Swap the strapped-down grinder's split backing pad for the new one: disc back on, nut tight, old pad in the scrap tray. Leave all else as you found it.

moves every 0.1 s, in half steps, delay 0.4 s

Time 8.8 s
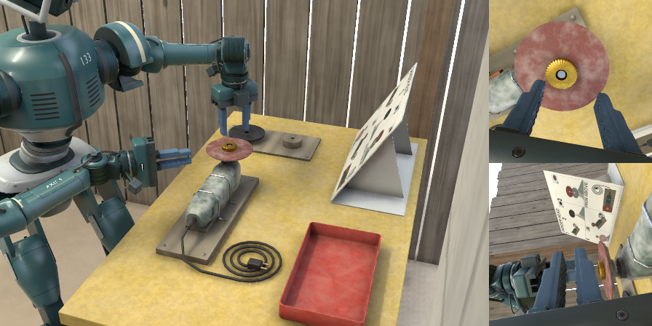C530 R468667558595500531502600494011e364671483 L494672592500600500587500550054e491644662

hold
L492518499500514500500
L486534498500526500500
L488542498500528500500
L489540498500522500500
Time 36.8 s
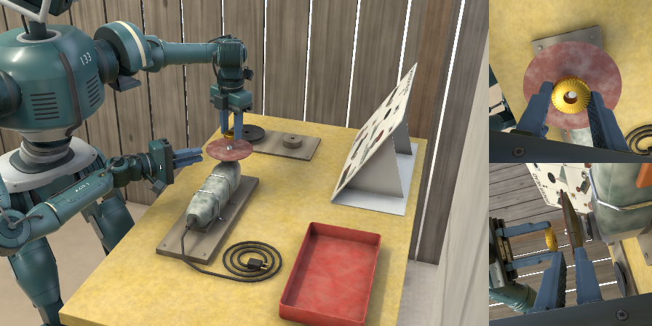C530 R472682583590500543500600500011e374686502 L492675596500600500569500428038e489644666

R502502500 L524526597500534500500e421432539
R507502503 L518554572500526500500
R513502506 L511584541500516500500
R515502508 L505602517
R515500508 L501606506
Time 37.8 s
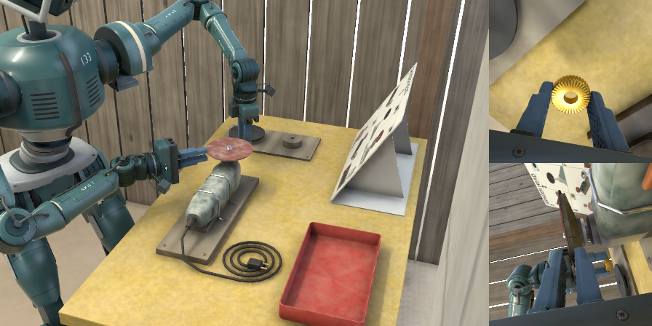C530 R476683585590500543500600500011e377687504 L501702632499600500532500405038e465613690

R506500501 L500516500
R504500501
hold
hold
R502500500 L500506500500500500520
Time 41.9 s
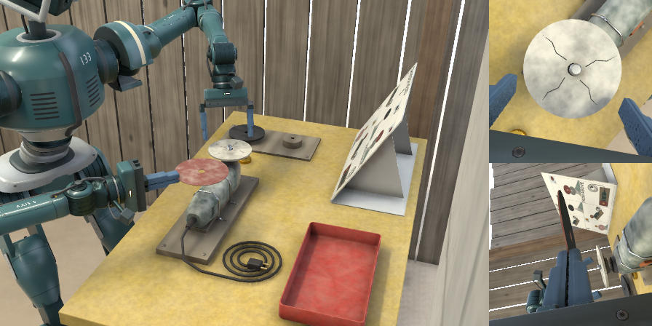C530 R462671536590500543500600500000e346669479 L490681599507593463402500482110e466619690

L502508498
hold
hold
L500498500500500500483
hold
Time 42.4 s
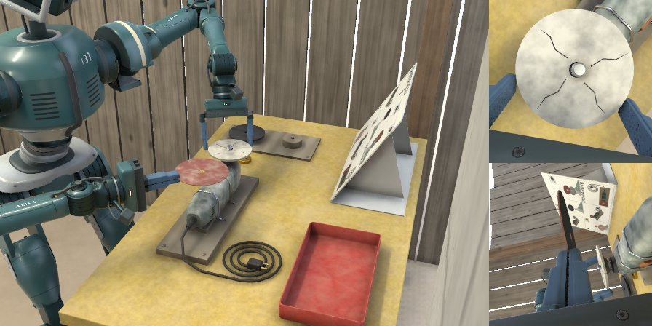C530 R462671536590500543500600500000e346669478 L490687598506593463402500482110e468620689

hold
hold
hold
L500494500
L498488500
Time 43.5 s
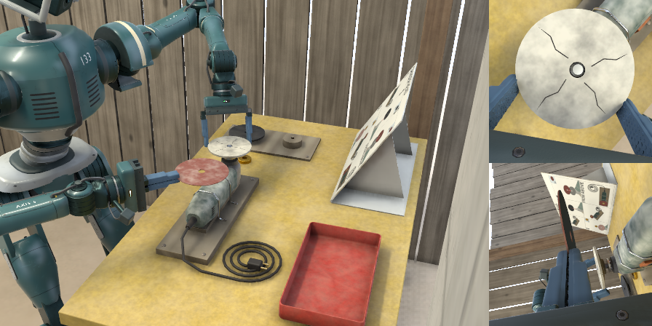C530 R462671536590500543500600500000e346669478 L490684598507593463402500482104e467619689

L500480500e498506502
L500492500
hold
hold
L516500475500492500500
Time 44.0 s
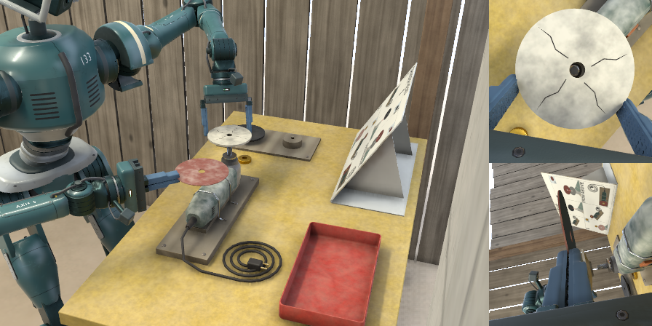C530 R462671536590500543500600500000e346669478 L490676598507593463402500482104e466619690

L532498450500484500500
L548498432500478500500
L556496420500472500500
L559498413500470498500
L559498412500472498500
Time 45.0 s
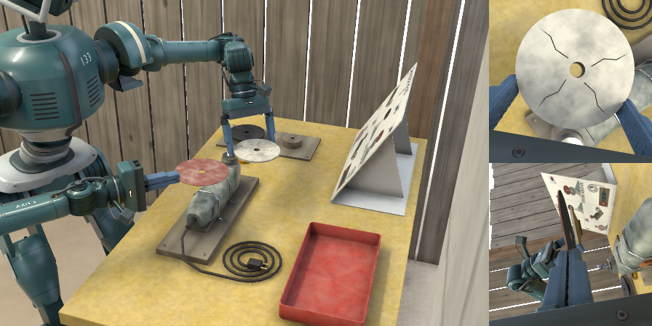C530 R462671536590500543500600500000e346669478 L507676573516593467411499454104e489642666

L557520416500476498500
L557522416500478498500
L557522416498478498500
L558524418497476496500
L558524418499476496500
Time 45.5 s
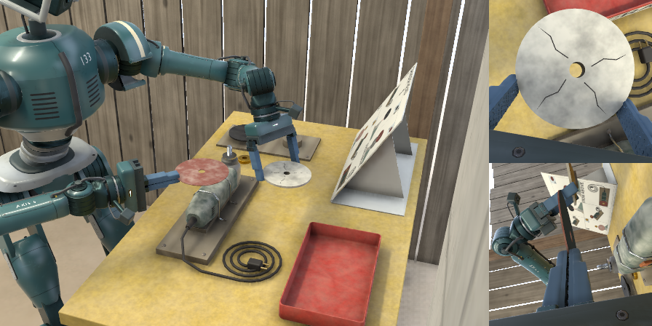C530 R462671536590500543500600500000e346669479 L523680550523593473425499434104e497650637

L556528420499478496500
L553538425497480496500
L540556445497486496500
L527572465497492496500
L516580485498496498500
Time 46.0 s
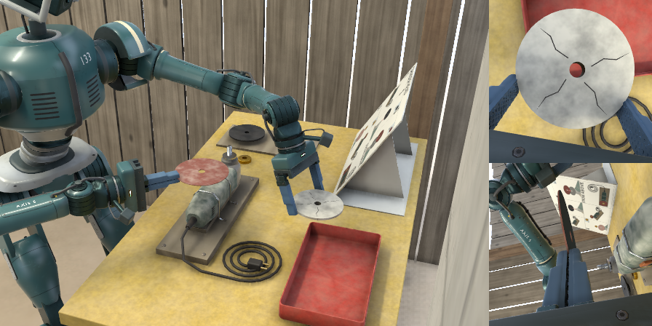C530 R462671536590500543500600500000e346669479 L538687527529593479441500419104e495650610

L508576497500498498500
L504558501
L502536500
L502522500
L502516500
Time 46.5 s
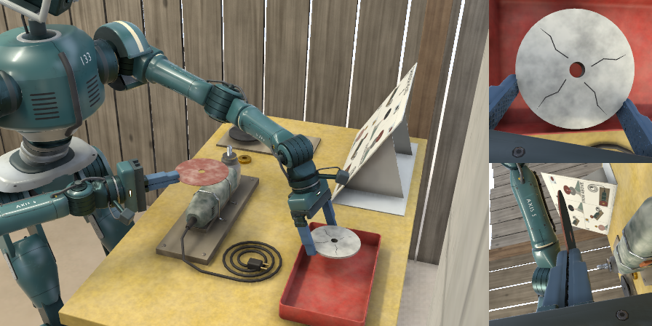C530 R462671536590500543500600500000e346669479 L545705516531593481449500414104e487651590

hold
L500502500
hold
hold
L500500500500500500510
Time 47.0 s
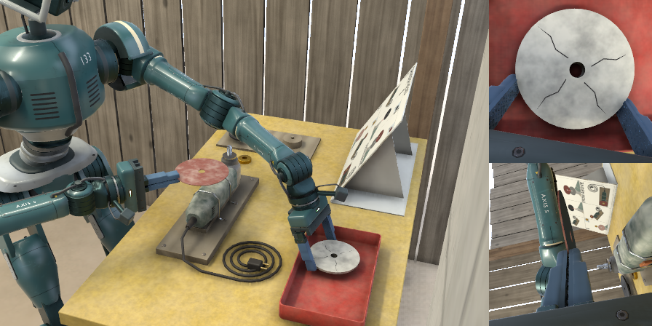C530 R462671536590500543500600500000e346669479 L546713516532593481449500414104e485654588

hold
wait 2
L498496500
L495480505
L489458508
L487436510
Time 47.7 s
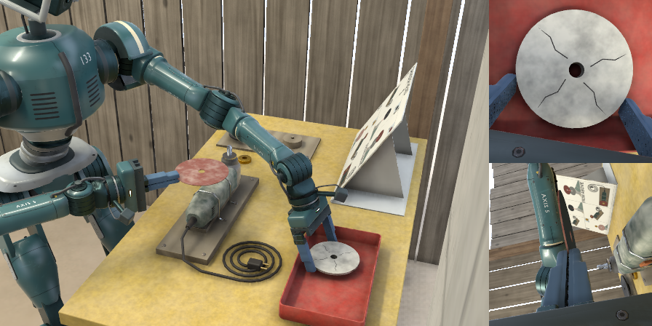C530 R462671536590500543500600500000e346669479 L546714516532593481449500414110e485654587

L485418508
L487406510
L486402512
L480402526
L471410545500498502500
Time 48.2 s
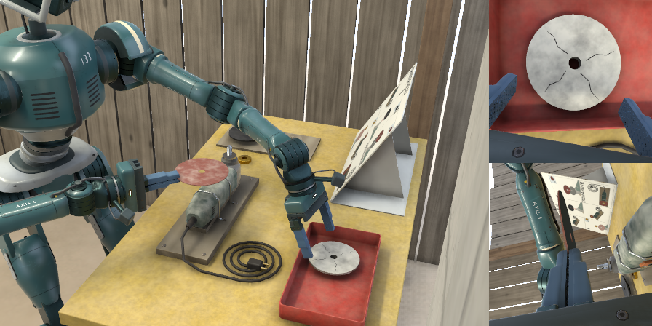C530 R462671536590500543500600500000e346669479 L543703518533593481449500414110e488653593

L461432569503494504500
L453452587503492504500
L447474598503492506500e516514589
L444486604503492506500e509520596
L444492604503492506500
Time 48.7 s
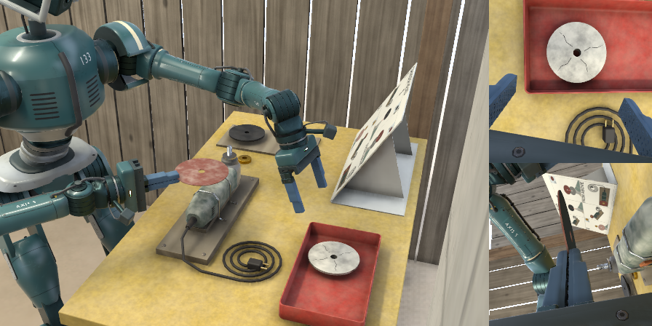C530 R462671536590500543500600500000e346669479 L537677526532593481450500413110e494645602

L444492606503490506500
L444492606503490506500e496484602
L444492606503492506500e491472605
L447494608503492506500
L451500609503492506500
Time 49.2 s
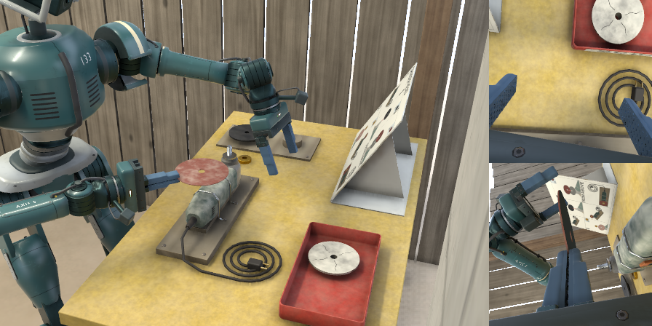C530 R462671536590500543500600500000e346669478 L522671552531594485457499410110e498648626

L457506610503494506500
L464512613503494504500
L470518614
L478522613501498504500
L484526612
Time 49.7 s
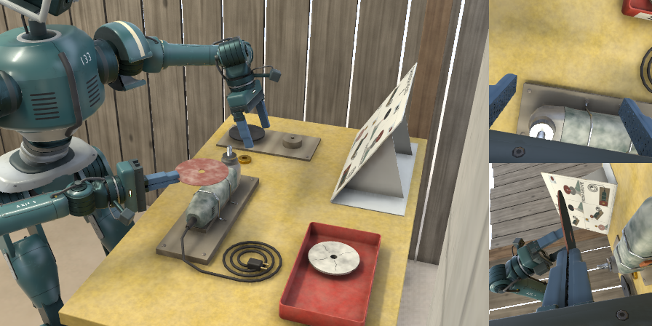C530 R462671536590500543500600500000e346669478 L508669581529595489464500407110e494642655

L488528613
L490530613e369424566
L492530613e374446549
L492530613
L492530615
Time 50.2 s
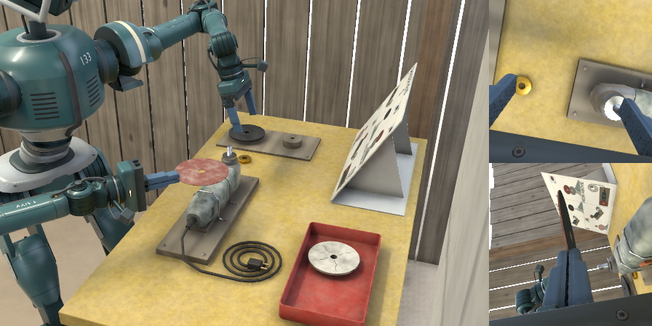C530 R462671536590500543500600500000e346669478 L502674612528596490466500406110e471623688

L494532612500498500500
L496538610
L502548599e449506508
L510556588
L514554565
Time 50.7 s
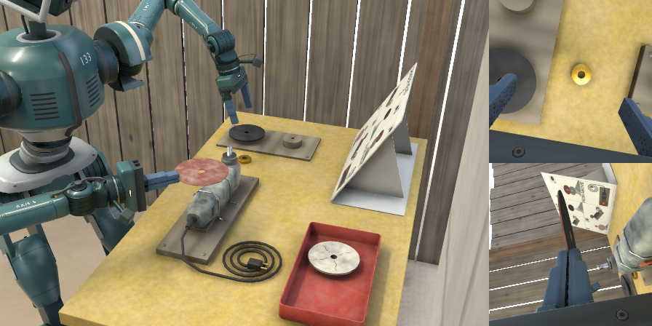C530 R462671536590500543500600500000e346669478 L499683643527596490467500406110e437608700

L511544541
L507524521
L503508508
L500500500
hold
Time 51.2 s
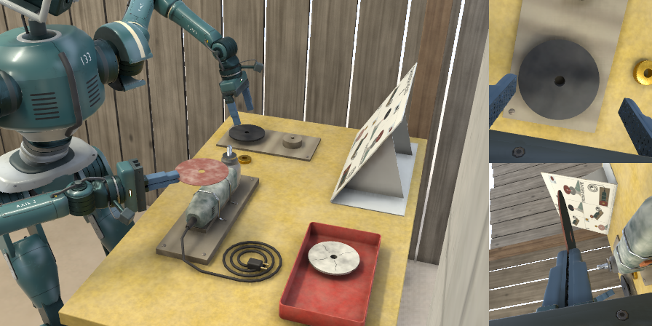C530 R462671536590500543500600500000e346669478 L500696666527596490467499406110e426609702

L496502501
L483518507
L471538511
L471546511e492510503
L479546507e501516504
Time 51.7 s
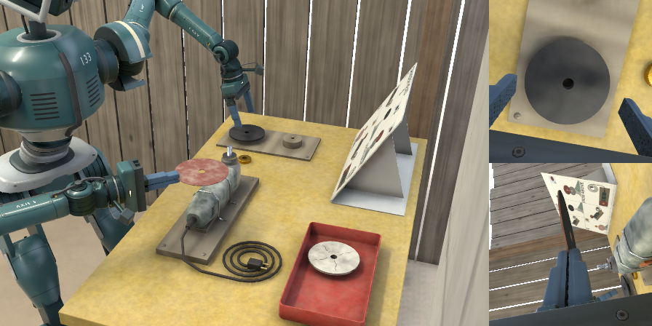C530 R462671536590500543500600500000e346669478 L501698668527596490467500406110e427609702

L490538504
L502528500
L506520497
L506514497
L502508500
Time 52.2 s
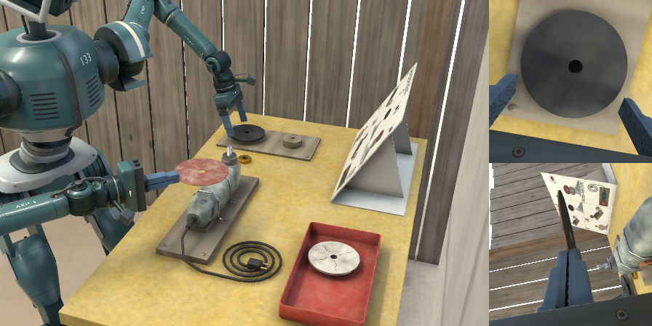C530 R462671536590500543500600500000e346669478 L495708670527596490467500406110e426611702

hold
hold
L500498500500500500483
hold
L500500500
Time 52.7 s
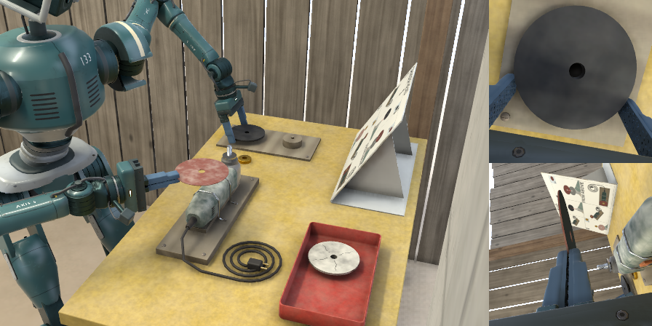C530 R462671536590500543500600500000e346669478 L496713670527596490467500406110e430613703

hold
L500500500
L500492500
L500482500
L500468500
L500456500
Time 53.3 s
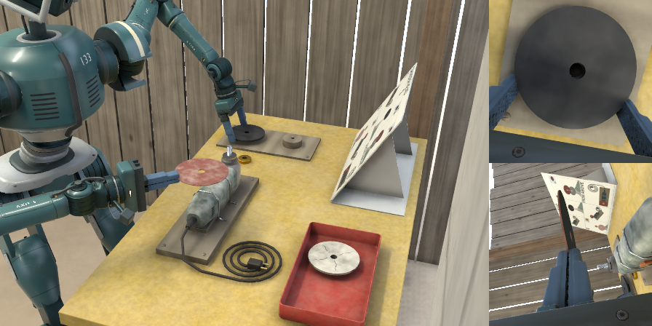C530 R462671536590500543500600500000e346669478 L496712670527596490467500406104e429613703

L500456500
L500464500
L500480500
hold
hold
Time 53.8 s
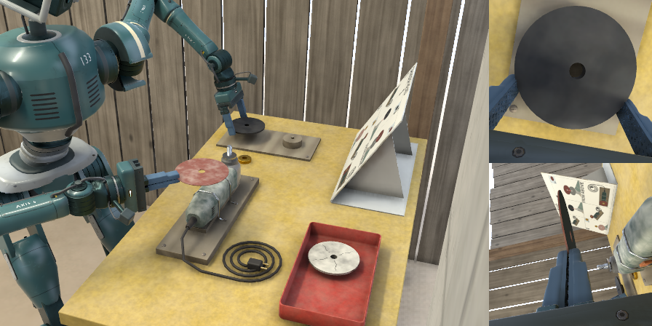C530 R462671536590500543500600500000e346669478 L496705670527596490467500406104e426610702

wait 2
L503480483500508498500
L508458464500518500500e498498500
L512440449500526500500e504498499
L514430439500530500500e512498498
L513428431500534500500
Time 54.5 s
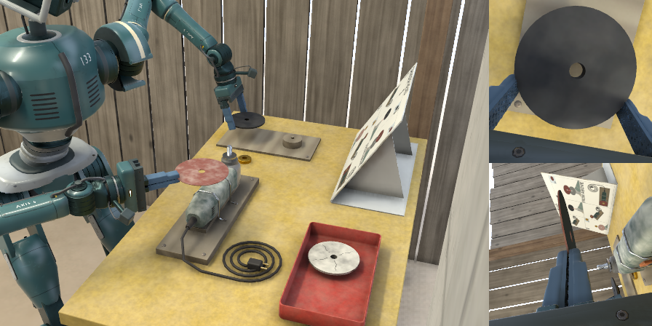C530 R462671536590500543500600500000e346669478 L496701670527596490466500406104e424608702

L509434428500536500500
L503442418500538500500
L498452411500538500500
L491466408500538500500
L487478405500538500500
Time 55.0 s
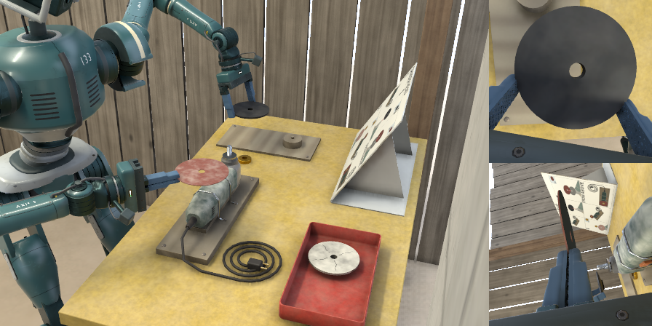C530 R462671536590500543500600500000e346669478 L499684654523596484442500418104e426607701

L480488402498538500500e575526488
L476496403498538500500
L476498405498536500500
L474500405498536500500
L475504407498536498500
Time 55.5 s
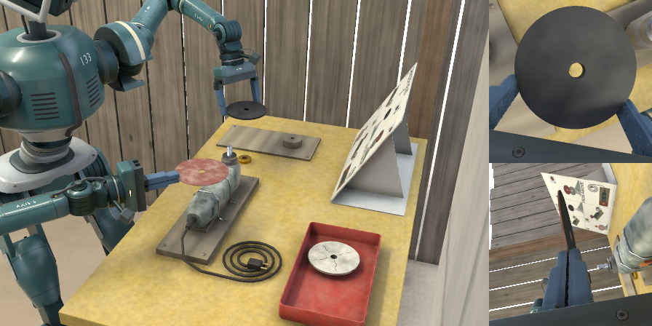C530 R462671536590500543500600500000e346669478 L498674629516596477417500444104e440609700

L479510418498532498500
L487520447498520500500
L494526477498508500500
L497518494
hold
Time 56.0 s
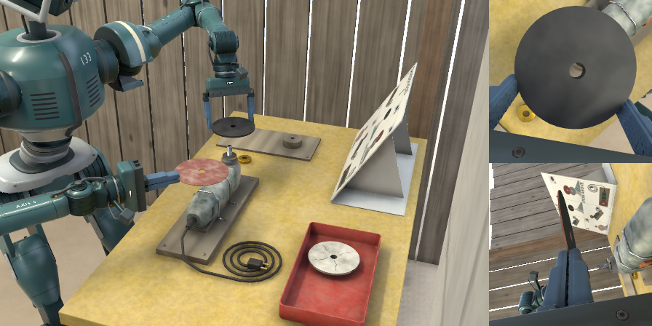C530 R462671536590500543500600500000e346669478 L491675603507596472403500475104e464619692

L500500500
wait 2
L502502500
L502506502
L502508502
L500510500
L500514500
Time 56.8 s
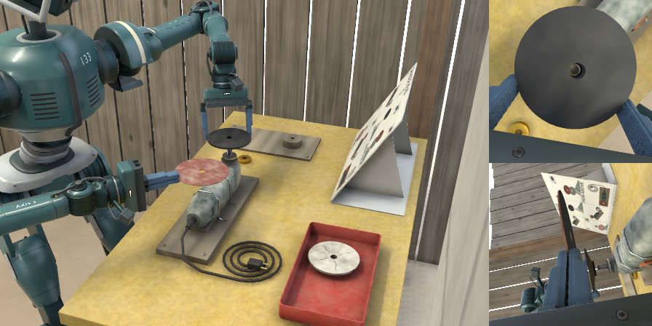C530 R462671536590500543500600500000e346669478 L490679598505596471402500482104e471624687

L500520500
L500524502
L500524500
L500520500
L500516500
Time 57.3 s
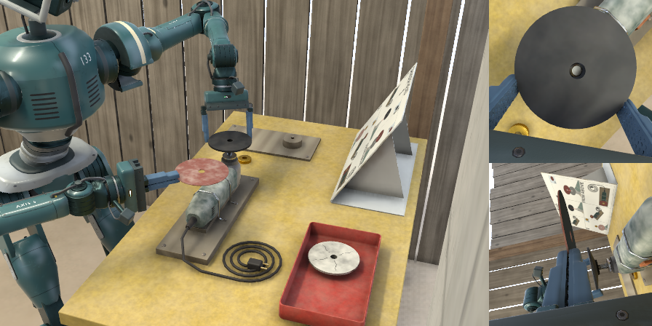C530 R462671536590500543500600500000e346669478 L490682598505596471402500482104e471623687

hold
hold
hold
hold
L500502500500500500510
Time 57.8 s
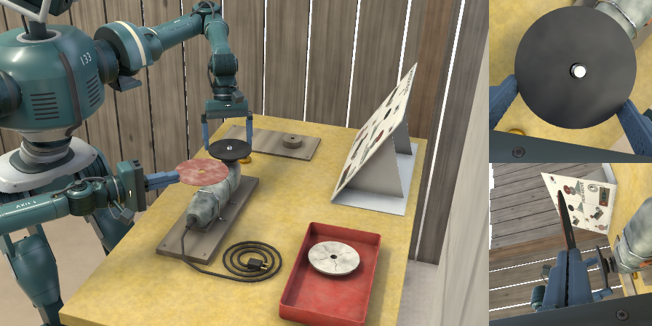C530 R462671536590500543500600500000e346669478 L490688598505596471402500482104e472624687

hold
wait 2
L499488504
L498470512
L501452528
L507442543500496502500
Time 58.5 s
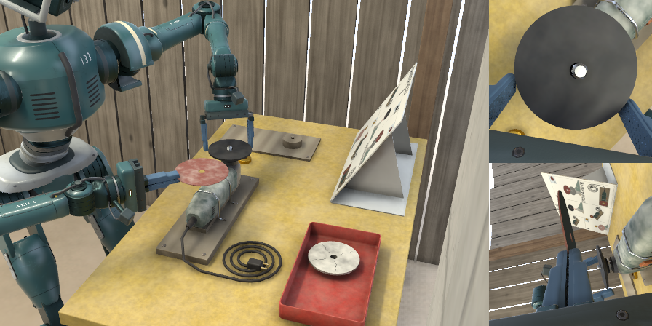C530 R462671536590500543500600500000e346669478 L490688598505596471402500482110e472624687

L512452549503484506500e455478525
L516472546506464511500e468486517
L517490540507450515500e481490509
L515498532507446515500
L513502530508446515500
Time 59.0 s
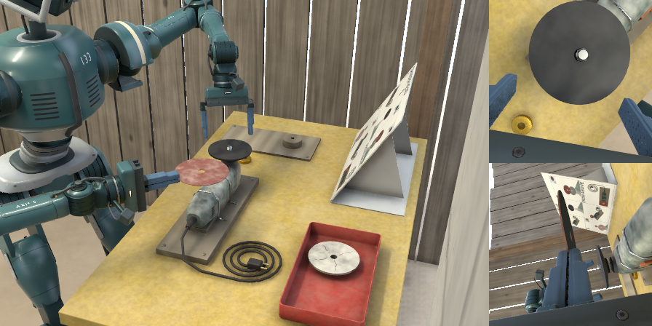C530 R462671536590500543500600500000e346669478 L490678604505596471402499480110e465618691

L511502529508446515500
R505500515 L513502528508446513500
R513500542 L513504528508446511500
R521502569 L513504528510444511500
R526502587 L510504527510444511500
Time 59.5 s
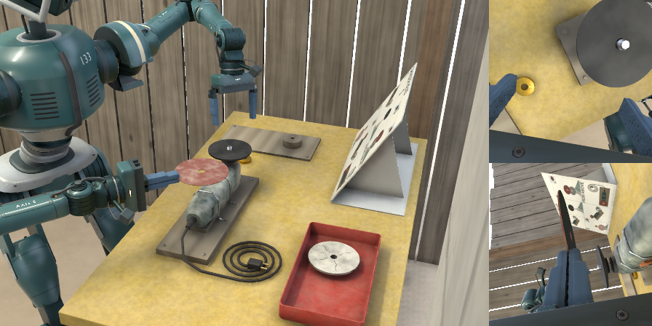C530 R462671536590500543500600500000e346669478 L494675614504598479420490441110e460615694

R527504595 L510504527508446509500
R528504599 L513506528507446507500
R528504597 L513512528509446507500
R528504599e579516550 L513516528511444506500e504498497
R527506593 L510528527509446505460
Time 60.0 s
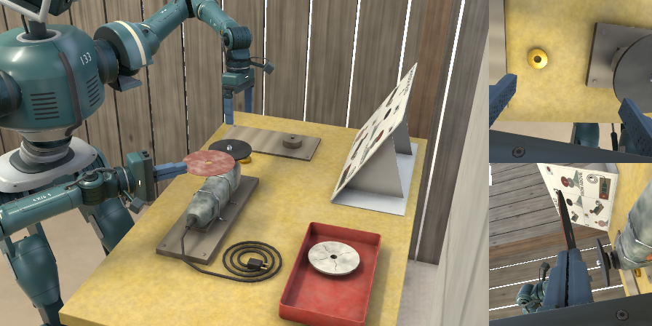C530 R466671549590500543500600500000e356672481 L497676622502599488462490408110e459612693

R526512587 L510546525509448503460
R519524566 L509568519506460501460
R510532535 L504590510504480501460
R502528512 L500592502
R500514502 L500576500
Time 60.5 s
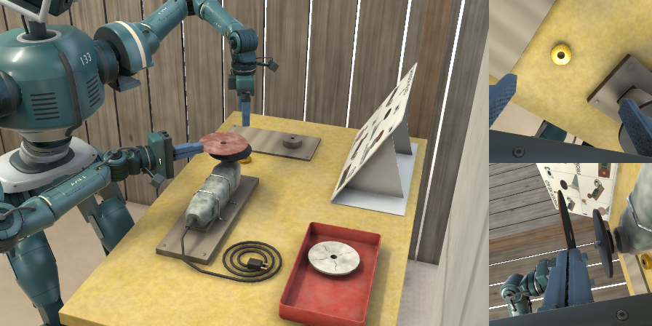C530 R474672576590500543500600500000e377677494 L500680630500600497513497401107e459610692

L500548500
L500520500
hold
hold
hold
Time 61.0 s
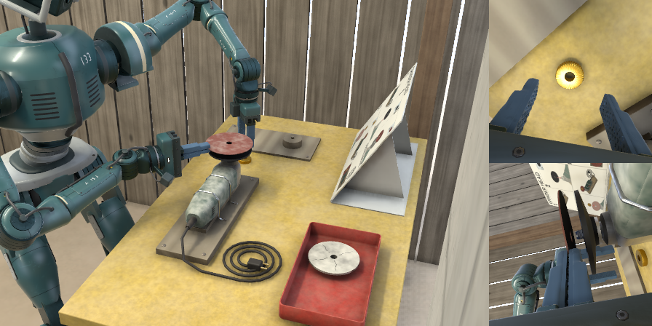C530 R477678585590500543500600500000e381683503 L502701633499600500532500405062e466614689

hold
R500504500 L498522498
R500506500 L496544499
R500508500 L496548499
R500508500 L496536501
R500510498 L498526500
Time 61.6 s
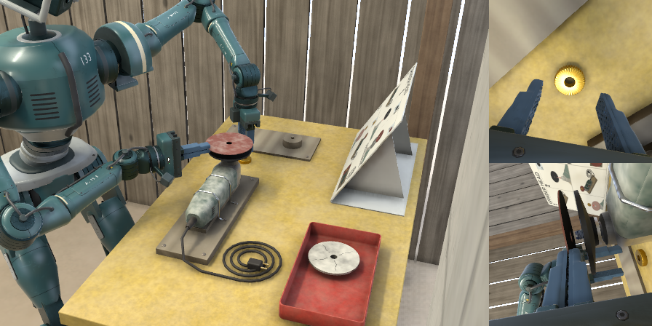C530 R477678585590500543500600500000e381683503 L502704633500600500531500405058e467614689

R500512498 L500520500
R500512500
R500510500 L500504500
R500506500
R500502500
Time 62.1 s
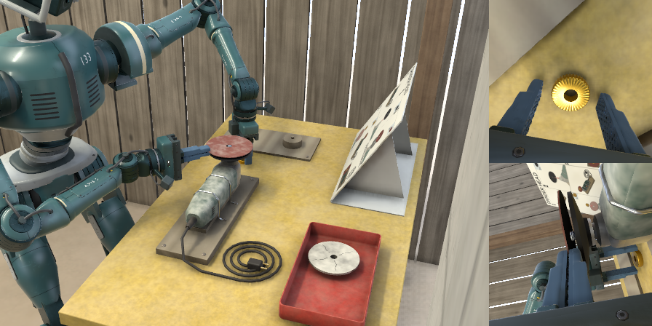C530 R477681585590500543500600500000e379685504 L501714632500600500531500405058e470618687

hold
L500498500500500500460
L500498500500500500460
L500500500500500500460
L500500500500500500460
L500500500500500500460
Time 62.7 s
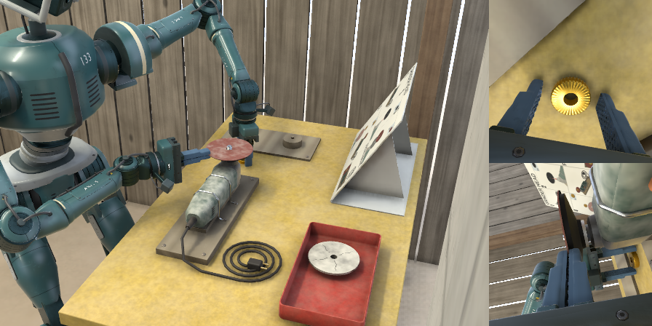C530 R477683585590500543500600500000e378686505 L501715633500600500531500405058e471619687

hold
hold
hold
R500500500500500500515
hold
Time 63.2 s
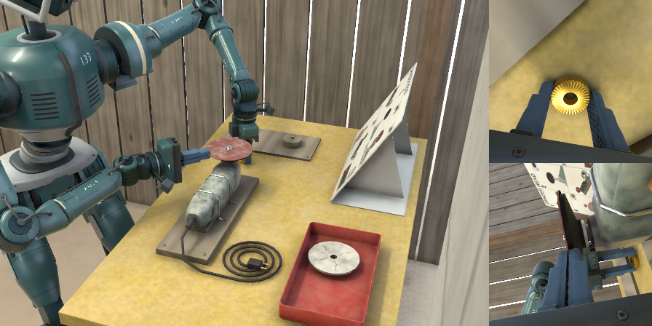C530 R477683585590500543500600500000e378686505 L501715633500600500531500405038e471619687

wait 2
R491500495 L500484500
R476500488 L500456500
R463494474500500500535 L500426500e470474517
R460484456 L500406500e464470518
R460474440 L500396500e462472518
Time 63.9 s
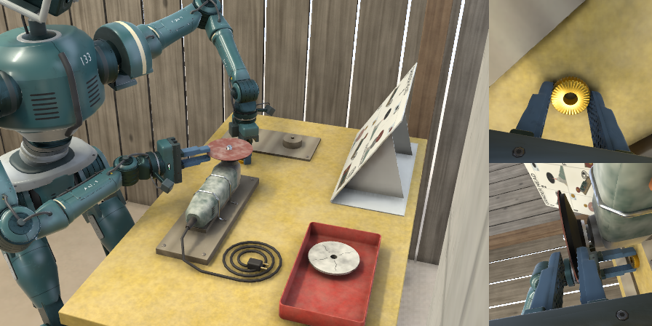C530 R477683585590500543500600500015e378686505 L501715633500600500531500405038e471619687

R462466427 L498394500
R463462423 L496402486500492500500
R465460423 L492414463500476500500
R465460423 L486438437500460502500
R465462421 L478470414500448502500
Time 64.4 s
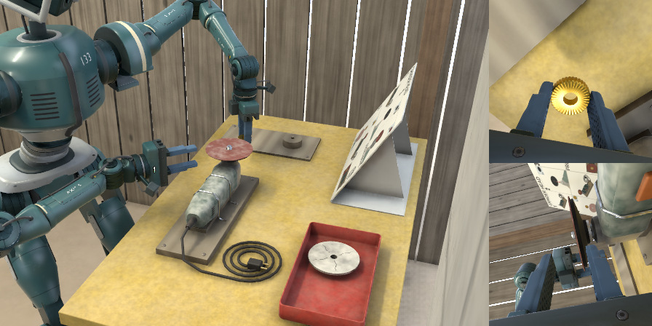C530 R468680576590500543500600500039e369683495 L501695632500600500531500405038e463612691

R468468430 L476492401500440502500
R475474445 L475498397500436500500
R485484468 L478500400500438500500
R494492487 L478502402500440500500e576622393
L481508420500450500500e550572411
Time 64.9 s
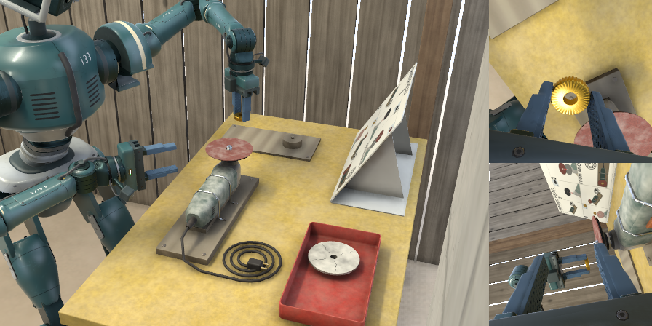C530 R458669555590500543500600500050e353671480 L498675620500600500556500417038e468616688

L488522451500470500500e523528454
L495524481500486500500
L499514494
hold
hold
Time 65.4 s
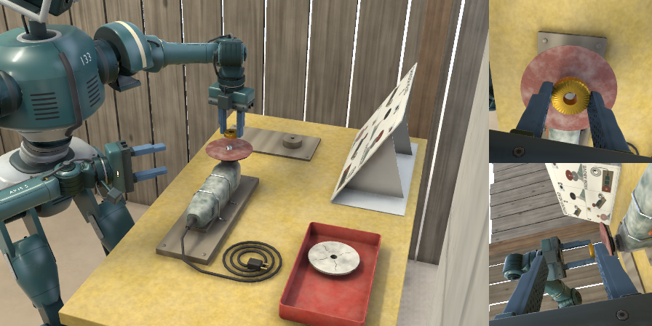C530 R454665547590500543500600500050e345666477 L492676594500600500591500458038e489645665

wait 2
L498500502500502500500
L496502503500504500500
L496506503
L498508500
L500510500
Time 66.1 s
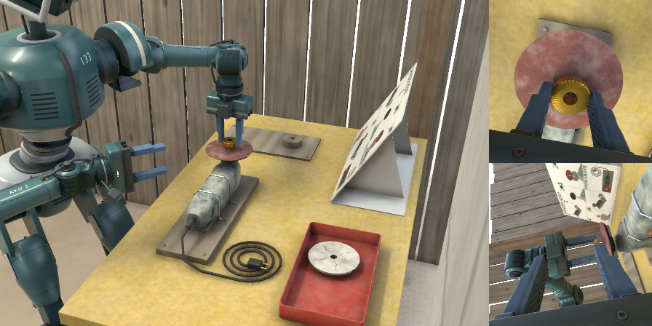C530 R454665547590500543500600500050e345666477 L491679591500600500593500464038e490646663

L500510500
hold
hold
L500506500500550500500
L500506500500600500500
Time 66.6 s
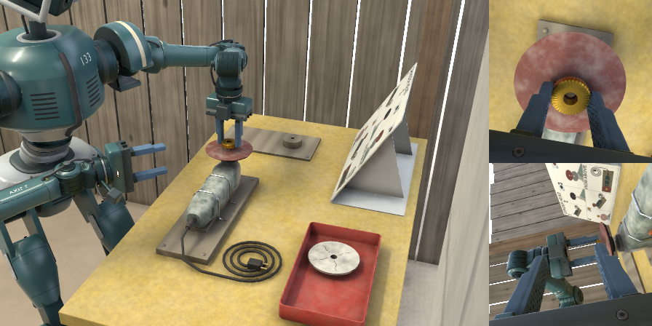C530 R454665547590500543500600500050e345666477 L491681592500600500593500462038e489646664

L500506500500618500500
L500506500500620500500
L500506500500620500500
L500506500500620500500
L500506500498620500500
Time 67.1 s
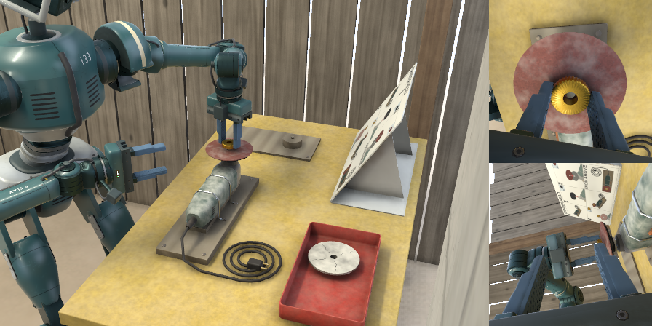C530 R454665547590500543500600500050e345666477 L491681592500600500574500432038e489646664

L500504498498620500500
L500504498500620498500
L500504498498620498500
L500504498498620500500
L500504498500620500500
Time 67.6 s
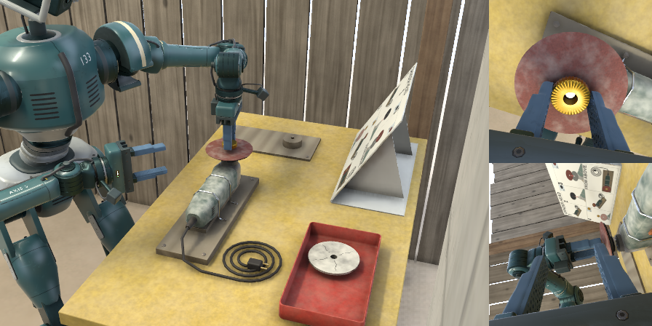C530 R454665547590500543500600500050e345666477 L491681592500600500472500404038e489646663

L498504498500620500500
L498504498500620500500
L498504498500620500500
L498504498498622500500
L498504498498622500500
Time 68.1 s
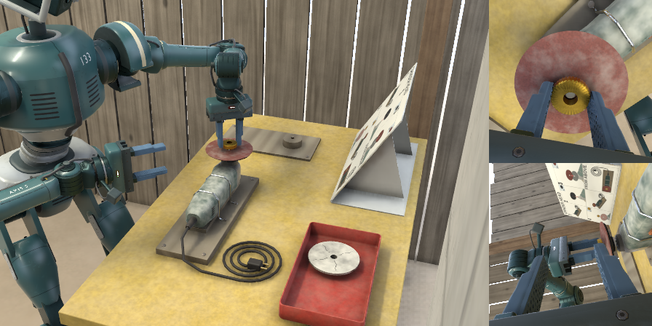C530 R454665547590500543500600500050e346666477 L491681592500600500402500483038e490646663

L498504498500622500500
L498502498500620500500
L498500498498620500500
L498498500498620500500
L498496500498620500500
